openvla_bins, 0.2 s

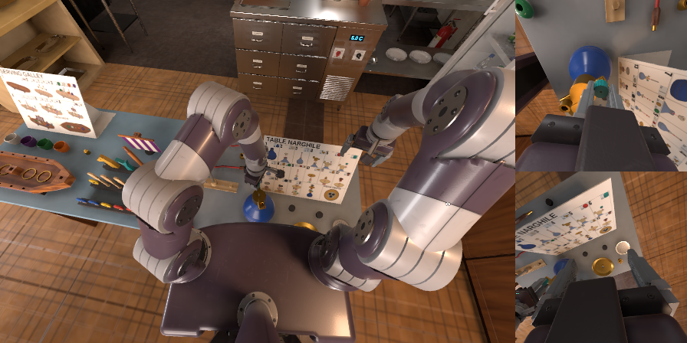R 334 -50 643, 5 37 93, 92 35 -20, 94. L -4 50 797, 1 49 87, 47 -77 43, 26. Base. Camera 933, 0 -49 -87

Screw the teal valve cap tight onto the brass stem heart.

128 128 128 128 128 128 255 128 128 128 127 169 202 2 128 128 128
